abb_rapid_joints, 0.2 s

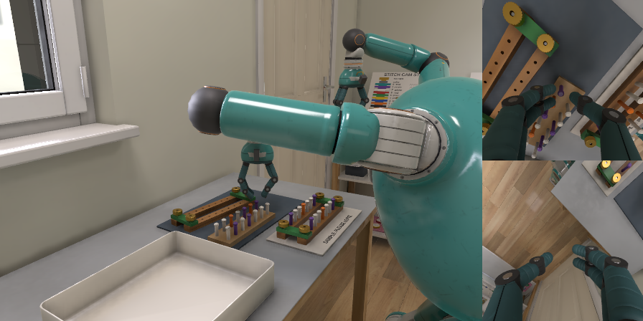R joints 118 112 -59 125 121 -105 0, 349 -348 252, -1 0 -100, 68 74 -1, 29, tips 0 -24 145, 12 23 147, -12 23 147. L joints 121 50 -84 105 -83 83 -71, 474 46 74, 0 1 -100, -88 -48 -1, 20, tips 0 19 145, 12 -18 147, -12 -18 147. Torso joints 358. Base. Camera -55 900 445, 54 -80 -27, -83 -56 -2
T_ROB_R: MoveAbsJ [118.5,111.7,-59.1,125.4,121.0,-105.0,0.0], vmax, fine, tool0;
T_ROB_R: g_MoveTo 29.3;
T_ROB_R: Set_thumb [0.0,-23.5,145.2];
T_ROB_R: Set_index [11.5,22.6,146.6];
T_ROB_R: Set_middle [-11.5,23.2,146.9];
T_ROB_L: MoveAbsJ [121.0,49.6,-83.9,104.7,-83.0,82.6,-70.6], vmax, fine, tool0;
T_ROB_L: g_MoveTo 19.8;
T_ROB_L: Set_thumb [0.0,18.9,145.3];
T_ROB_L: Set_index [11.5,-18.0,146.7];
T_ROB_L: Set_middle [-11.5,-17.8,146.9];
Set_torso [357.8];
Set_base [0.0,0.0,0.0];

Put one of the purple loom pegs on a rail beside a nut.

T_ROB_R: g_MoveTo 29.6;
T_ROB_R: Set_thumb [0.0,-22.9,145.2];
T_ROB_R: Set_index [11.5,22.9,146.7];
T_ROB_R: Set_middle [-11.5,23.3,146.9];
T_ROB_L: MoveAbsJ [119.3,49.0,-84.7,104.7,-84.9,81.2,-70.3], vmax, fine, tool0;
T_ROB_L: g_MoveTo 19.5;
T_ROB_L: Set_thumb [0.0,18.7,144.9];
T_ROB_L: Set_index [11.5,-17.3,146.3];
T_ROB_L: Set_middle [-11.5,-17.9,147.0];
